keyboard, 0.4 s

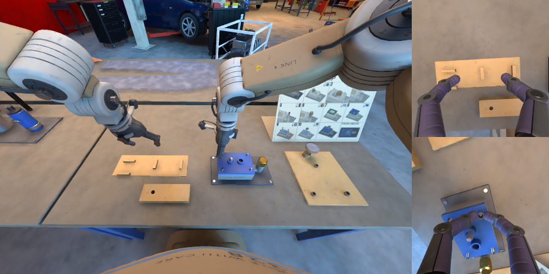R 61 435 308, 0 100 0, 33 0 94, 7, tips 0 -12 146, 0 12 147. L -215 375 304, 0 95 31, 100 0 -2, 72, tips 0 45 146, 0 -44 147. Base. Head 0 48. Camera 518, 0 75 67, 100 0 0

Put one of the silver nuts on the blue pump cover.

R> a1 w1 e43 x7 L> x1
